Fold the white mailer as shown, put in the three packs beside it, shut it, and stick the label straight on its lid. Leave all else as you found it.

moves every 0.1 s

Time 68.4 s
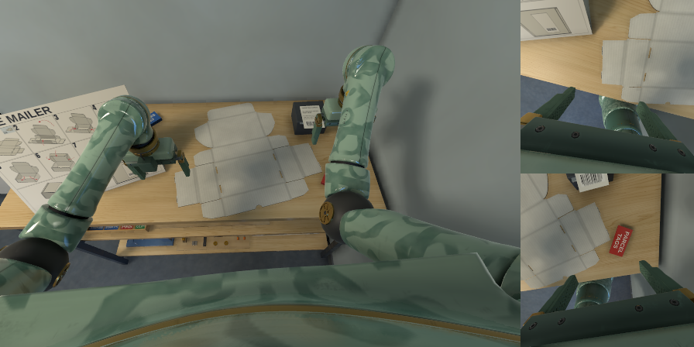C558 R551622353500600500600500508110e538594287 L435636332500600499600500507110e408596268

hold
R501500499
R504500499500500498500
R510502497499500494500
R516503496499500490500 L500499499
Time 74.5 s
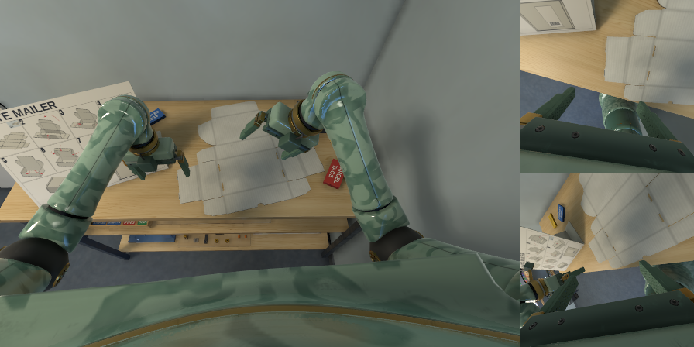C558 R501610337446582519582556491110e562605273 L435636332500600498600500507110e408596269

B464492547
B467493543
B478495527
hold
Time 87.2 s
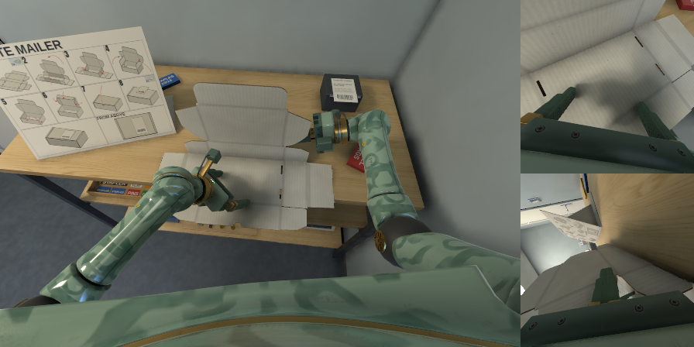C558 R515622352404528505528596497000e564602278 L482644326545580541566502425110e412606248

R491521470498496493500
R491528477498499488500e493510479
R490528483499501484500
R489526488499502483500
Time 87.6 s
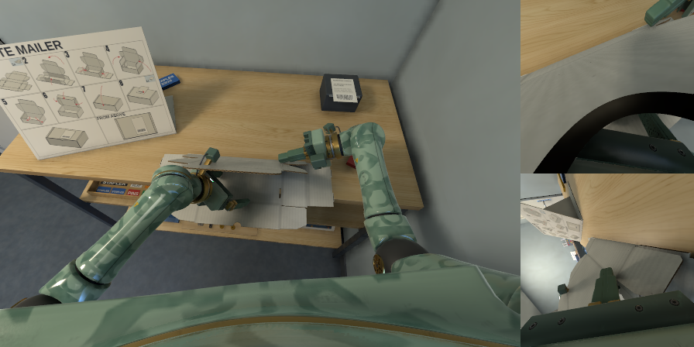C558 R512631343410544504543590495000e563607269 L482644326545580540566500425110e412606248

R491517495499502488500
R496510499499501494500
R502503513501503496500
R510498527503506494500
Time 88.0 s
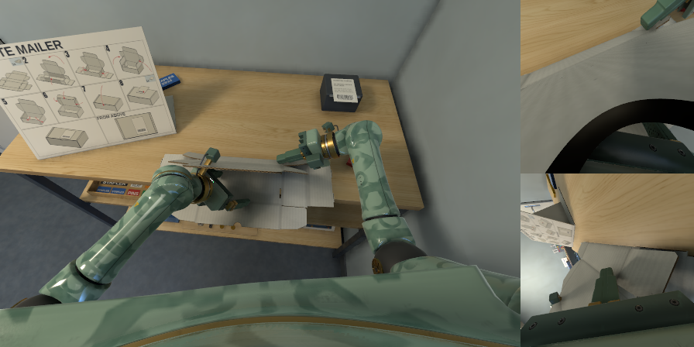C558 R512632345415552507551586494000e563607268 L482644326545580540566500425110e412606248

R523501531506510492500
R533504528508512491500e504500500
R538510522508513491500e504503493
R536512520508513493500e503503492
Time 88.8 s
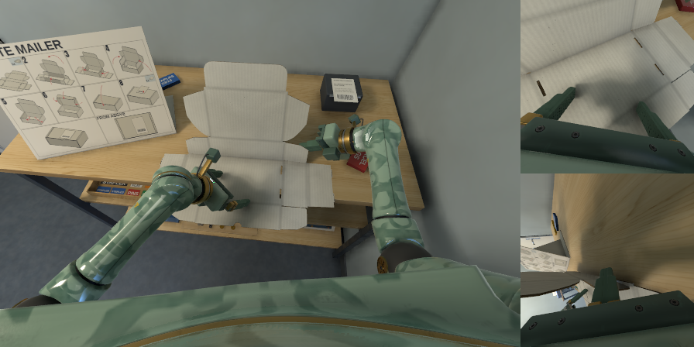C558 R529636357427560532562578493000e565607267 L482644326545580540566500425110e412606248

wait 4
R499500501
hold
hold
R500501501
hold
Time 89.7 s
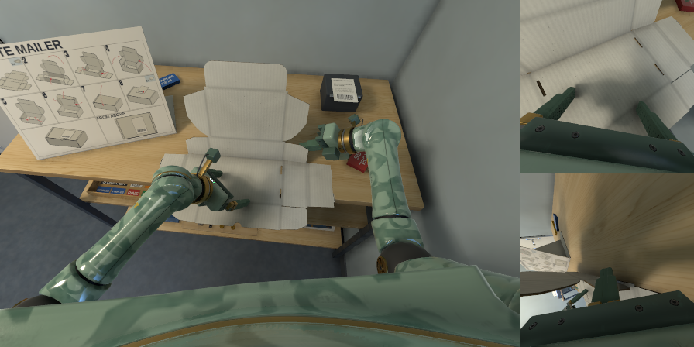C558 R529636357427560533562578493000e565607267 L482644326545580540566500425110e412606248

R500504505502502499500
R501510512506506497500
R500509505508507496500
R500501486507506496500
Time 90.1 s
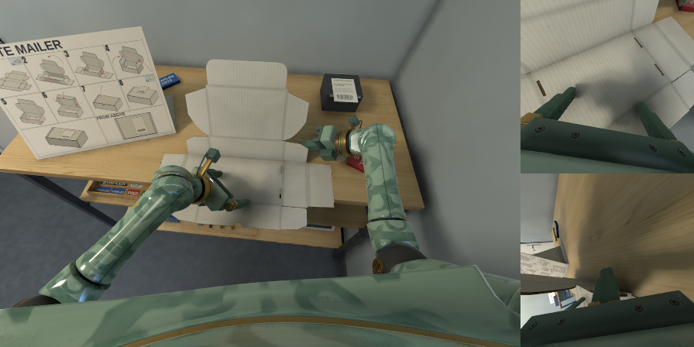C558 R529639360431560541564577495000e562608265 L482644326545580540566500425110e412606248

R498494471506505494500
R494494466505503492500
R488496469504500489500e486505465
R482500474502498486500
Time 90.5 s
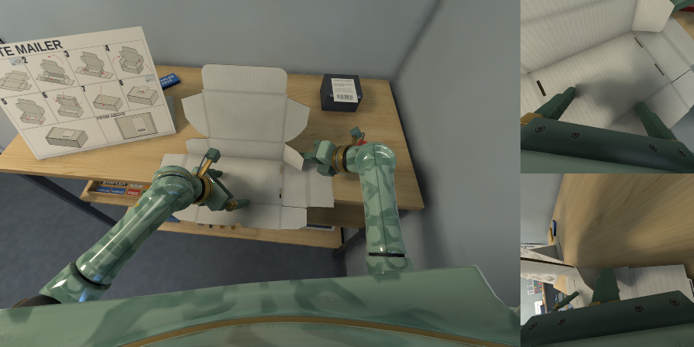C558 R527637347440564548572570497000e558612249 L482644326545580540566501425110e412606248

R478502481500496484500 L499509500498500501500
R477504488500495483500
R477504494500494483500e497500506
R477504498499493483500e500499513
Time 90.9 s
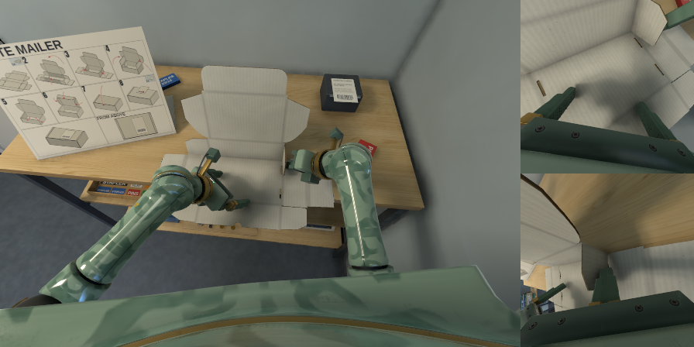C558 R518638342454576546586551503000e553612247 L482644326545580540566500425110e412606248

R479505503498493484500
R479505506498493485500
R479505513498493485500
R480506522498493485500
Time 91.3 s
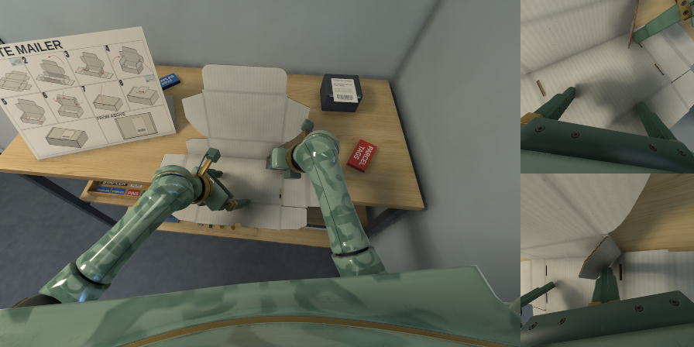C558 R509640344469586540595530511000e549610255 L482644326545580540566500425110e412606248

R484506522498495489500
R492503512
R505495496499496498500
R520485482498492496500
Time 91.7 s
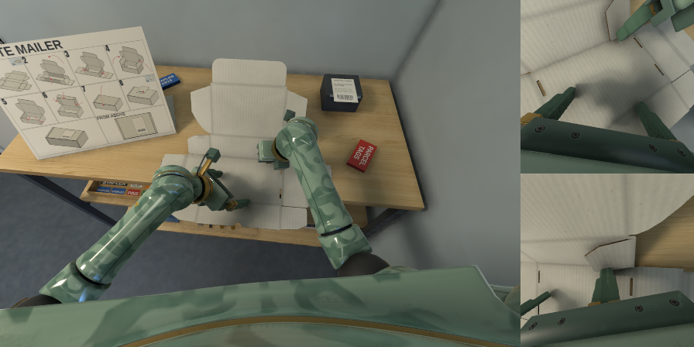C558 R506640348476590536597520516000e546608263 L482644326545580540566500425110e412606248

R525474483497489493500
R520462498496489493500e501495518
R505456515497488493500e493486537
R492459525497488492500e481478544
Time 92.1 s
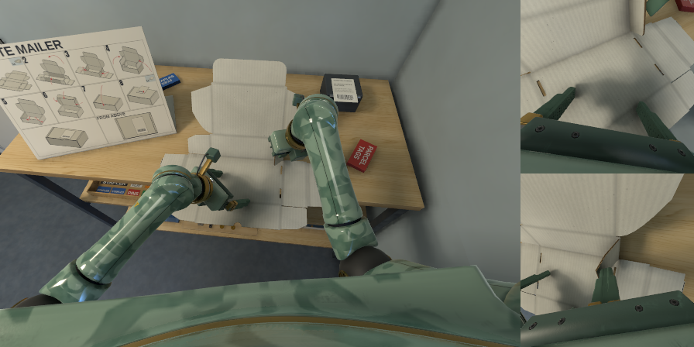C558 R513626347479593529594511531000e545606268 L482644326545580540566500425110e412606248

R482475516497488492530e479480532
R479501495497487492500
R482523481498487493540
R486533479498488494520
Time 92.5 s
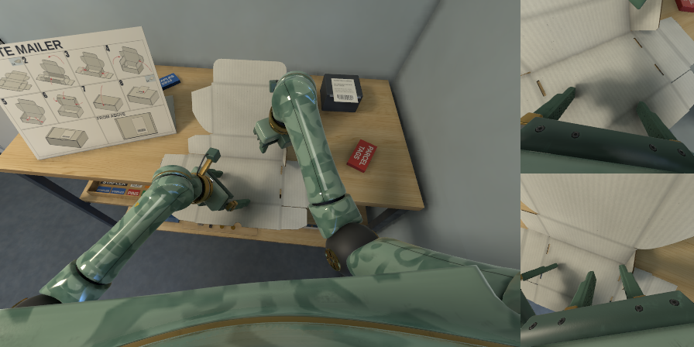C558 R506624347485596523588502547043e541602274 L482644326545580540566500425110e412606248

R491538485498492496500
R496543493499496498500
R499539498 L499501500
R500526501 L499488500
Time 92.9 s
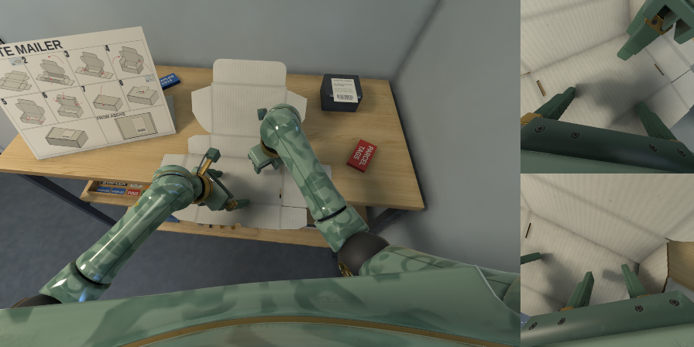C558 R503640342488597520584499554050e547605271 L482644326545580539566500425110e412606248

R500515501 L495479499499496501460
R500511499 L487480497499489501460
R501510499 L482487495498483502460
R501511499 L480491496498481502460
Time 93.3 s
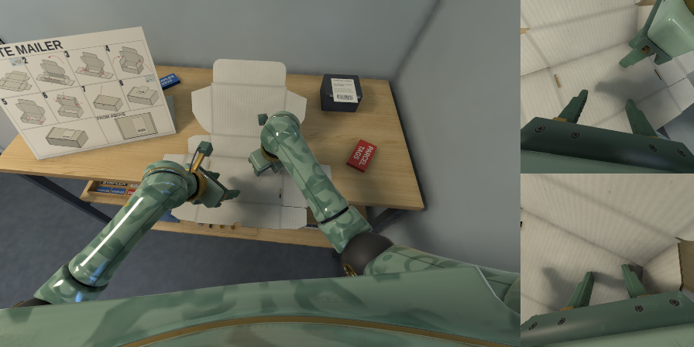C558 R503644343487597521584500554050e548605272 L477637325538582544576500435065e412606247

L476489502497484501460
L468486509496489501465
L460483516495493501500
L456482519494496501500
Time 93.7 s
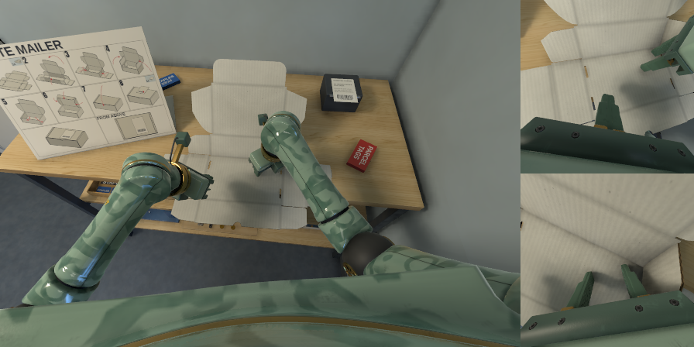C558 R503644343487597521584500554050e548605272 L465631328528584545586498449000e409605247

L465485516495498500500
L482492509
hold
L500500501
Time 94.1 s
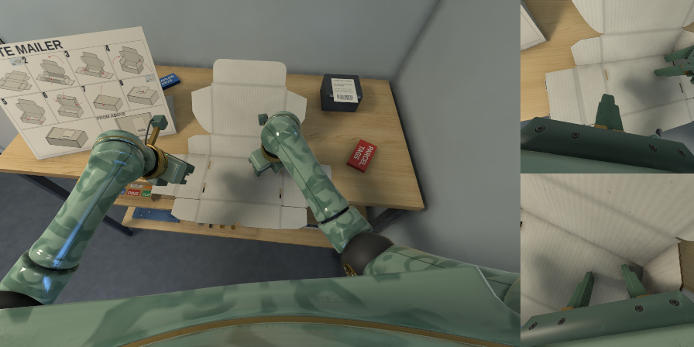C558 R503644343487597521584500554050e548605272 L455627332528586542587496451000e404601251

hold
L496499513500499500500
L490496533499498499500
L485493549499498498500e508491536
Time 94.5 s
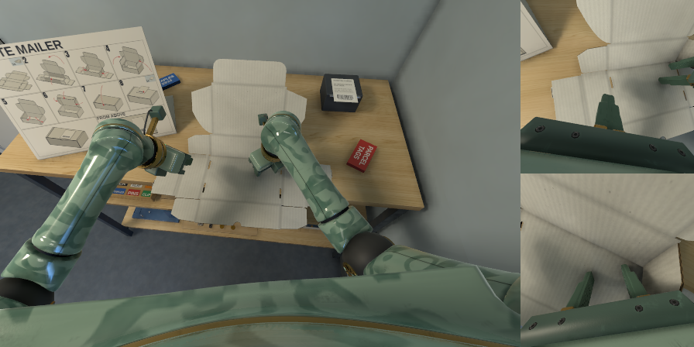C558 R503644343487597521584500554050e548605272 L453626340527587542588495453000e405600255

L483491554499498498500e510489539
L487495554499498498500
L495502555500498497500
L501510554501497496500
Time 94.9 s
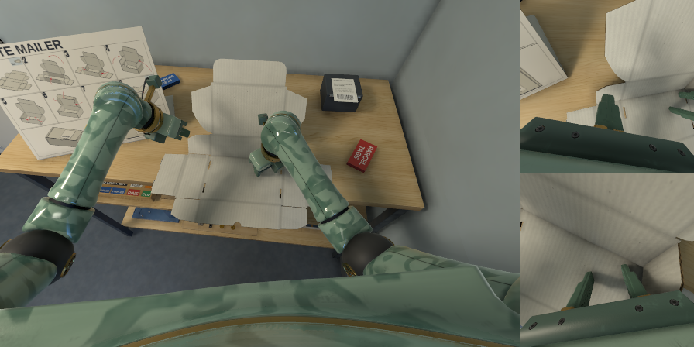C558 R503644343487597520584500554050e548605272 L449625363530586542589491455000e410595271

L504516551501497497500
L506527538500498497500
L507542519498499498500
L504538498496501499500
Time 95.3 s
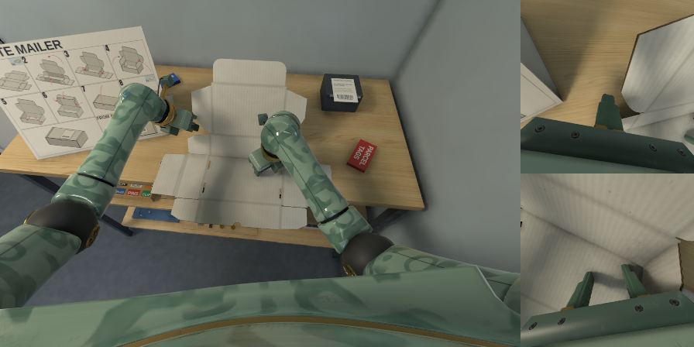C558 R503644343487597520584500554050e548605271 L451638375532586540589487457000e419591282

L500512481495503499500
L497489472495504500500
L497483468495505500500
L500488468496506501500
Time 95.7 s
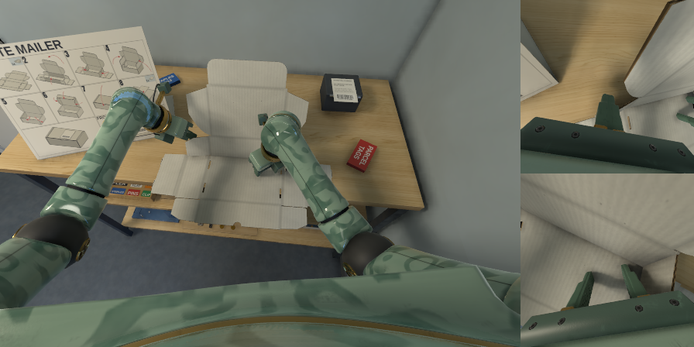C558 R503644343487597521584500554050e548605272 L450634364534588533587484453000e415593277

L503498468496507503500
L508507468496508504500
L510513467496509505500
L516513471497510505500
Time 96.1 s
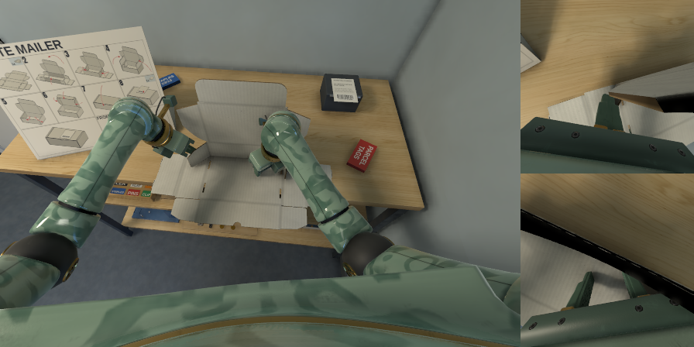C558 R503644343487597521584500554050e548605272 L453636350532591525582487444000e411596271

L523511478499510504500e508508492
L531509487499510503500e516506500
L534507497500510503500e520503508
L533506508500510504500
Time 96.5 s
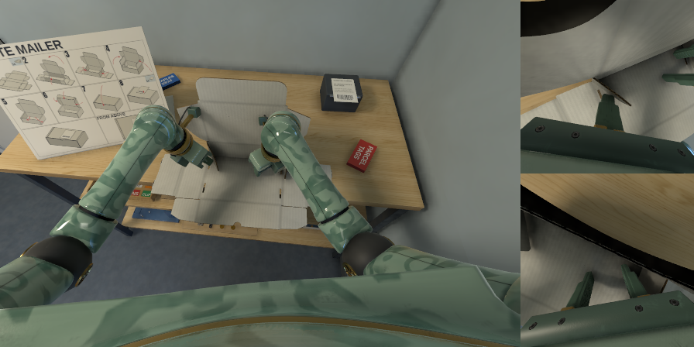C558 R503644343487597521584500554050e548605272 L466640346531593521573491433000e416598270

L530507517500510503500
L521505518500508502500
L510503510
L495496498501500500500
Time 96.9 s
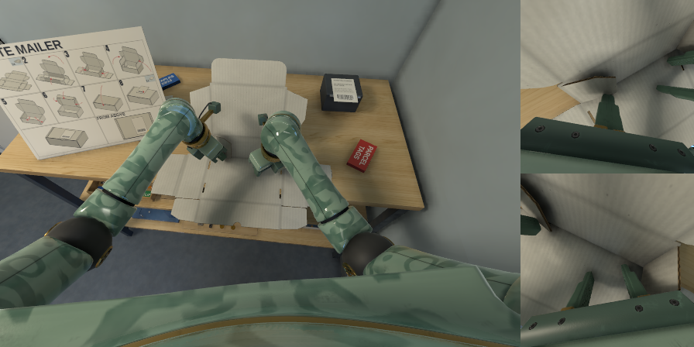C558 R503644343487597520584500554050e548605272 L473641351530594518567493426000e424596277

L477487488503499499500
L471474490503500499500
L480462503503500499500
L497457516503500499500
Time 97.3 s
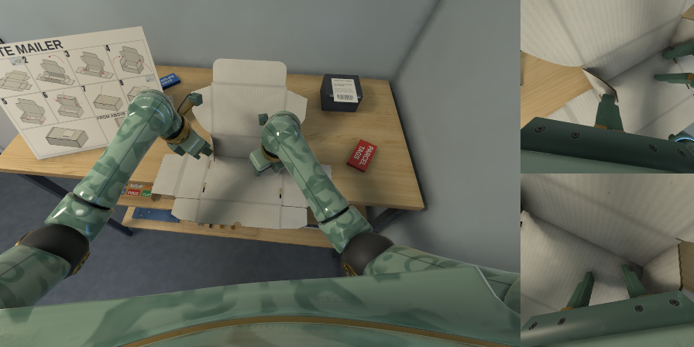C558 R503644343487597521584500554050e548605272 L464629349531592523568495427000e415596274

L514459524503500499500
L516471512504499498500
L504490486505498497500e495509485
L492504465505497497500
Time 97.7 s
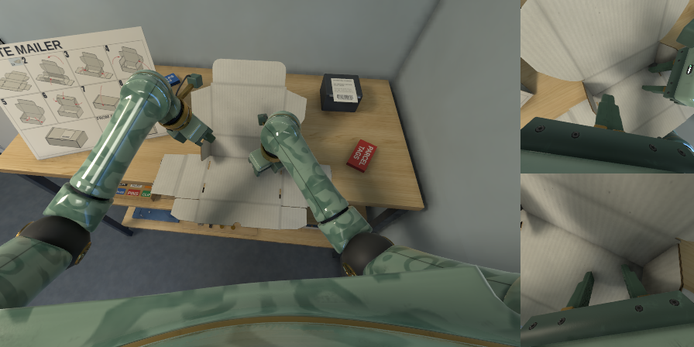C558 R503644343487597520584500554050e548605272 L468620349533590529569498428000e416594277

L488508458505496497500
L489508458506496497500
L490508458506497496500
L492506467504498497500
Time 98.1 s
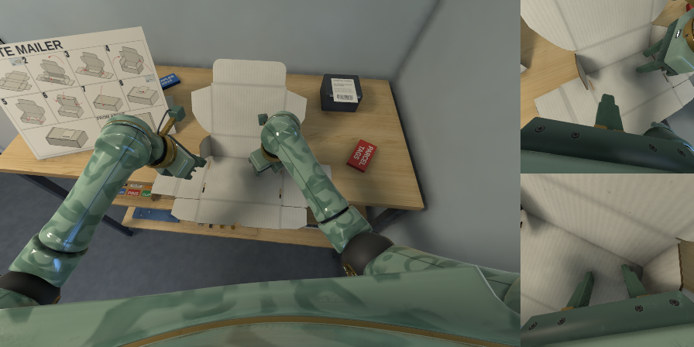C558 R503644343487597521584500554050e548605272 L463623332536585538572500431000e406600258

L496504483
hold
L500501501
hold
hold
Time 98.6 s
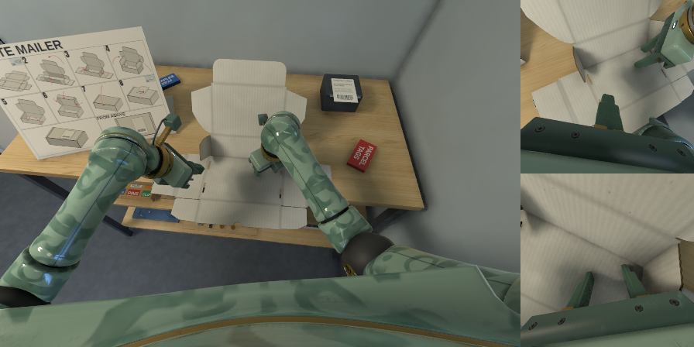C558 R503644343487597521584500554050e548605272 L463623329536585538573500431000e404601253

hold
L499501502e503502499
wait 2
L500501501
hold
R501509499
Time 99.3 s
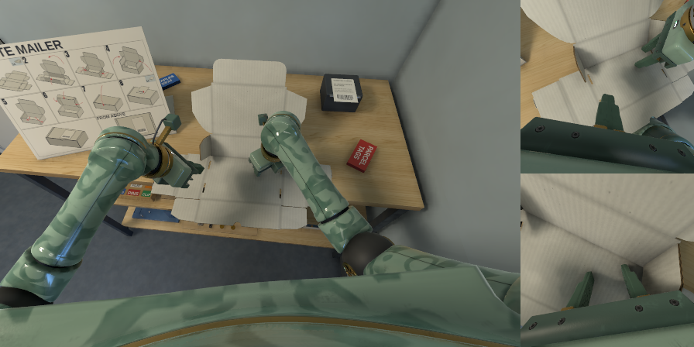C558 R503644343487597521584500554050e548605272 L463623329536585538573500431000e405601252

R501503499
R501496499
R501495499
hold
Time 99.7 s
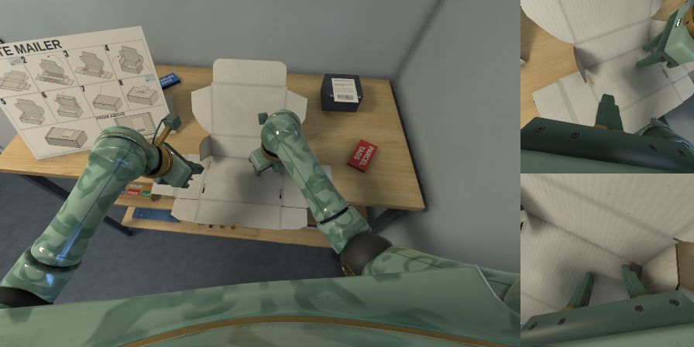C558 R504642342487597520584500554050e548605271 L463623329536585538573500431000e405601252

R500499499
hold
hold
hold
R500499499
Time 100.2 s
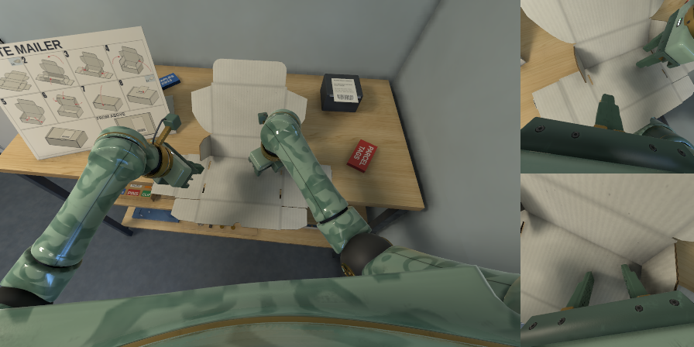C558 R504642342488597520584500554050e547605271 L463623329536585538573500431000e405601252

hold
R500500499
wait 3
R501500500
L501500500 B499501499
R501500501 L502500501500499500500 B499503498
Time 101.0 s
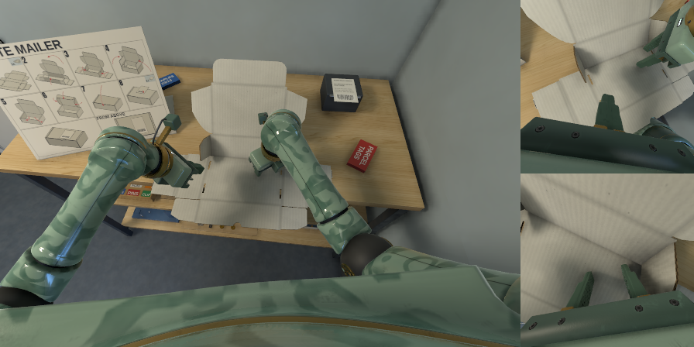C558 R504642342488597520584500554050e547605271 L463624329536585538573500431000e405601252

R502499502500499500500 L502500501 B498504497
R502499503 L502500502 B498505497
R503500503500499500500 L503499502500499500500 B497506496
R503500504 L504499502 B497508495
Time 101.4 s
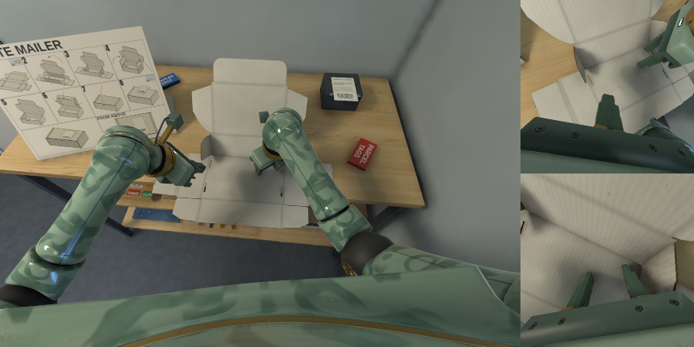C558 R504642343487597520584500555050e548605272 L464624330536585539574500432000e406602253

R503500505500499500500 L504499503500499500500 B496509494
R503499506500498500500 L504500504500499500500 B495510494
R505500506 L504500504500498500500 B495511493
R505499506500499500500 L505500504 B494512492
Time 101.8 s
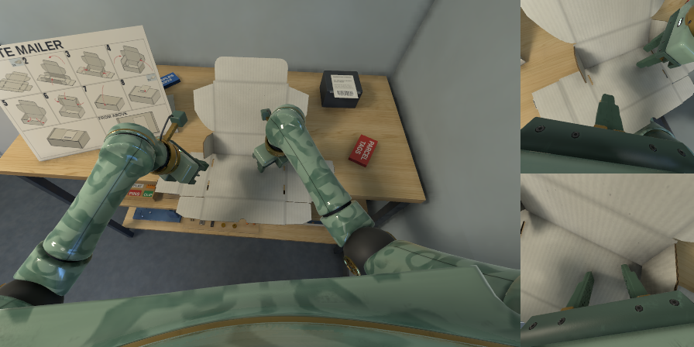C558 R506642346487597519582500557050e549604274 L466623332535585539575500434000e408602254

R504499507500498500500 L506500504500498500500 B494513491
R504499507 L506500504 B494513491
R506500507501498500500 L506499505501498500500 B494514491
R506500508501498500500 L506499506501498500500 B493515490
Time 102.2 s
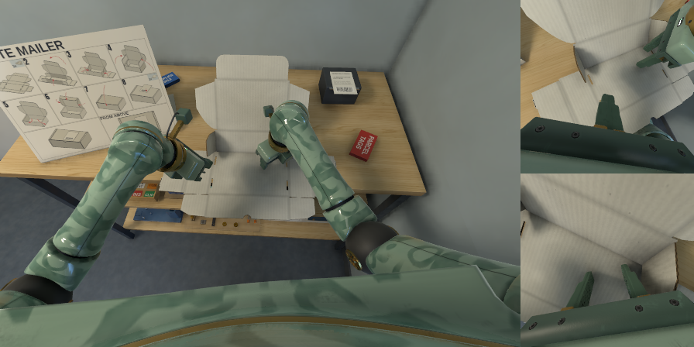C558 R508642349486597519581500559050e551603276 L468624334534585540576500435000e411603256

R506500509500498500500 L507499506500498500500 B493515490
R505499509500498500500 L506500506500498500500 B493516490
R505500509500498500500 L507500506500498500500 B493516490
R505499509500498500500 L507500506500498499500 B492516489
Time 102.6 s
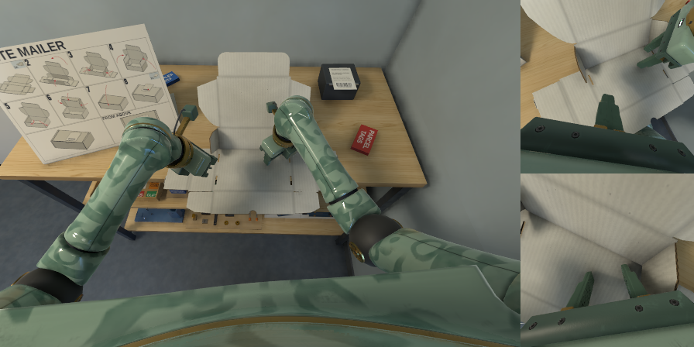C558 R510642352486597519579500561050e552601279 L471624336533585541578500438000e414603259

R505499509500498500500 L507499506500498499500 B492516489
R506500509500498500500 L507499506500497500500 B493516489
R506500509500498500500 L506500505 B493516490
R505499509500498501500 L506500506500498500500 B493515490
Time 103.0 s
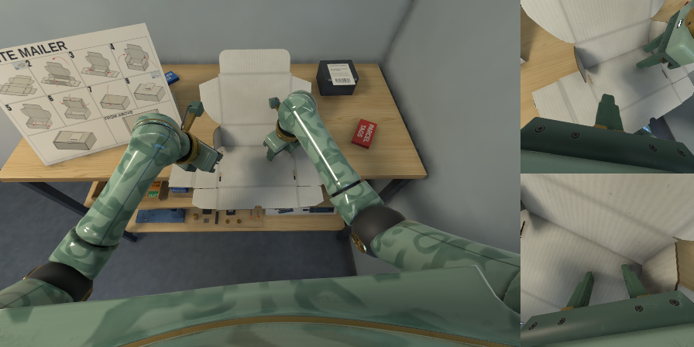C558 R513642356485597518577500563050e553600282 L474624339532585542580500440000e417603261

R505499508500498501500 L506499506500498500500 B493515490
R505499508501498500500 L506499505500498500500 B493514490
R504500508500498500500 L506500505500498500500 B494514491
R504500507500498500500 L505500505 B494513491
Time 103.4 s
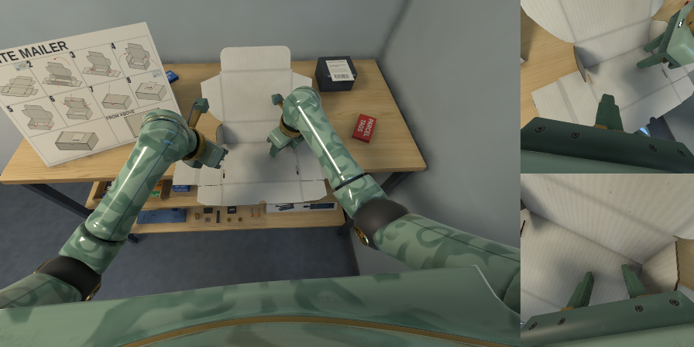C558 R515642360484597518575500566050e554598285 L476624341530585543582500443000e420603263

R504499507500498500500 L505499505500498500500 B494512492
R503499507 L505499505 B495511493
R503499506500499500500 L505499504 B496510493
R503500506 L503500504500499500500 B496509494
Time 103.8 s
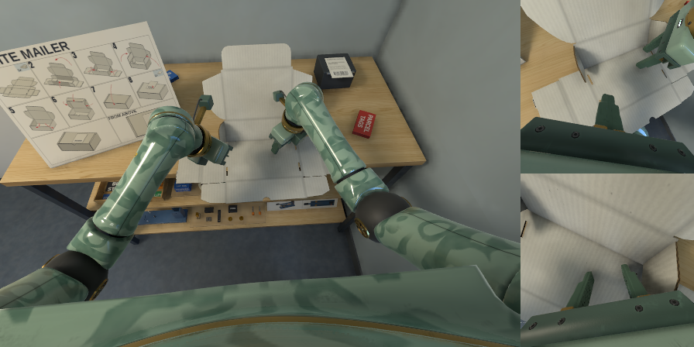C558 R516642363484597517574500567050e555596288 L478623343530585544583500444000e422603265

R503500505500499500500 L502500503500498500500 B496508495
R502499503 L503499502 B497507496
R501499502501499500500 B497506496
R501500502 L502500502 B498504497
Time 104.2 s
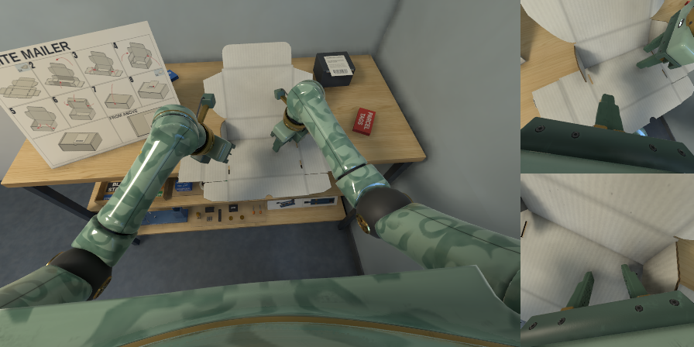C558 R517642365484597518573500568050e555595289 L479623345529585544584500446000e424603266

R501500501 B499503498
R501500501
hold
hold
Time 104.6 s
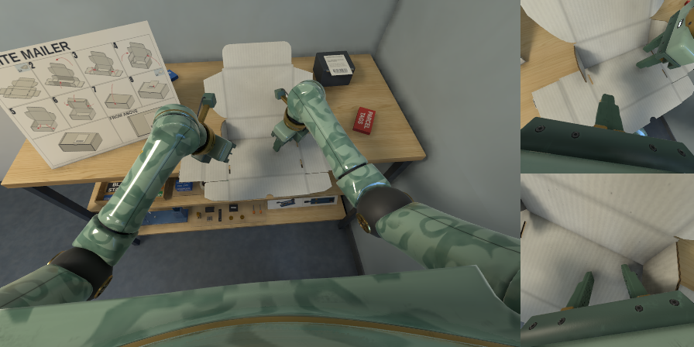C558 R517642365484597518573500568050e555595289 L479624345529585544584500446000e424603266

hold
R501502500 L507509481503499498500
R502505501 L514519462506499497500
R502507500 L518523451508498496500
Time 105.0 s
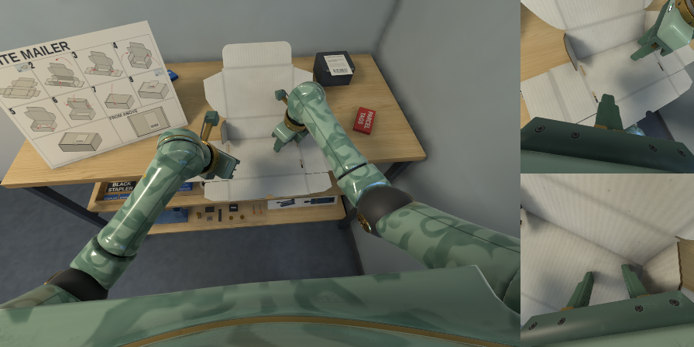C558 R518644365484597518573500568050e556595289 L483628335531582549584500446000e423606258

R501508500 L517522451508498495500
R501509500 L517523452508498495500
L518525454508499496500
L521530462507499496500
